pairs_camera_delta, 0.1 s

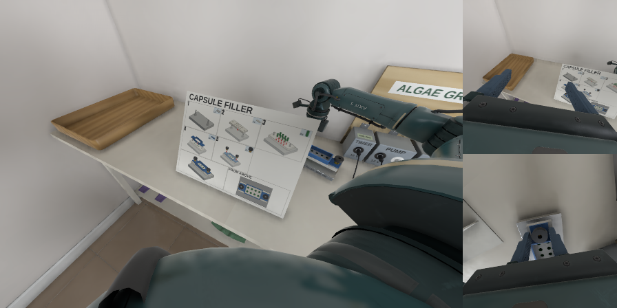R 298 -47 627, 1 73 69, 68 -51 53, 36. L -325 -150 114, 5 -39 92, 95 30 7, 110. Base. Head -26 43. Camera 1329, 0 -73 -69

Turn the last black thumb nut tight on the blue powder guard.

R: position x=+0 y=+0 z=+0 rotation rx=-0.6 ry=-18.5 rz=-17.5 | L: position x=+0 y=+0 z=+0
